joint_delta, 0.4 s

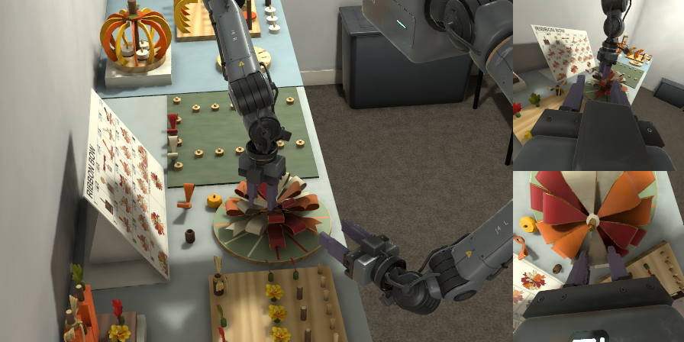R joints 75 7 -113 91 -65 -16 129, 370 5 108, 1 1 -100, -72 70 0, 35. L joints -6 76 -54 99 17 59 44, 317 284 221, 33 -95 -1, -95 -33 -1, 49. Torso joints 736. Base. Camera 838 1339 1255, -26 -76 -60, -94 34 -2

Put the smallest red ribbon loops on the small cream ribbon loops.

R516502498515496510512514 L501498499498498501499500 T501 B500500500
